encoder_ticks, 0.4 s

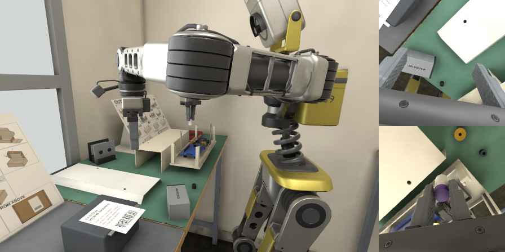R joints 72 80 -70 119 -92 93 80, 359 -351 163, 1 -1 -100, -67 -74 0, 20. L joints 93 41 -87 96 -87 95 74, 469 181 203, 0 0 -100, 34 -94 0, 92. Torso joints 467. Base. Camera 271 694 368, 9 -97 -23, -100 -9 2
2864,2958,1253,3398,998,3108,2964,20,3110,2517,1059,3135,1059,3127,2895,92,467,0,0,2048

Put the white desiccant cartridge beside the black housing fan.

2786,2933,1206,3512,916,3031,3104,16,3110,2517,1059,3136,1059,3127,2895,92,467,0,0,2048
